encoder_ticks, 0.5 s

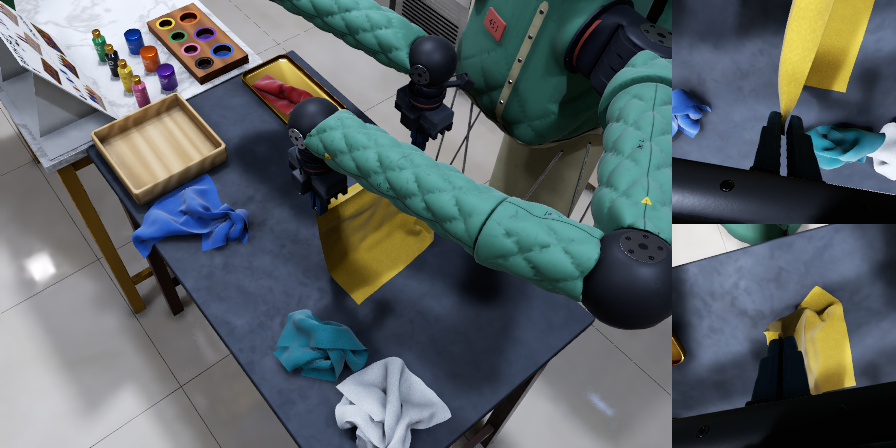R joints 101 20 -95 137 -84 82 -71, 414 69 194, 0 0 -100, -12 99 0, 2. L joints 105 41 -104 118 98 -81 -98, 659 99 195, -1 0 -100, -11 99 0, 7. Torso joints 625. Base. Camera 992 712 1104, -30 -50 -81, -86 51 0
3199,2281,971,3603,1092,2979,1237,2,3245,2510,866,3394,3165,1123,935,7,625,0,0,2048

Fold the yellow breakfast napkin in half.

3160,2343,919,3638,1016,2968,1214,3,3204,2450,851,3369,3125,1158,973,6,626,0,0,2048
